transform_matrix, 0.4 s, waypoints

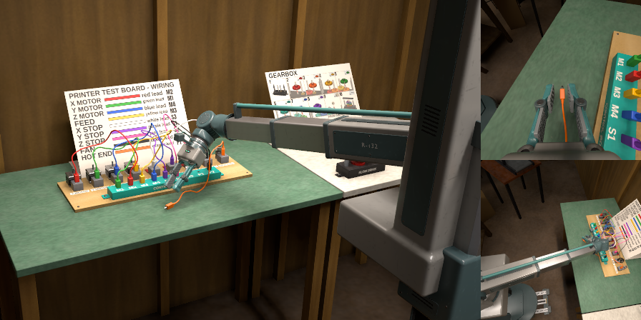R 741 368 875, -29 70 -65, 92 38 -1, 24. Base. Camera -798 1046 1691, 79 -47 -40, -49 -87 4
matrix: -0.247 0.924 -0.293 0.741 0.606 0.383 0.697 0.368 0.756 -0.005 -0.654 0.875; gripper: 0.024
base: 0.000 0.000 0.000

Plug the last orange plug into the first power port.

matrix: -0.249 0.925 -0.288 0.742 0.604 0.381 0.700 0.371 0.757 0.000 -0.653 0.824
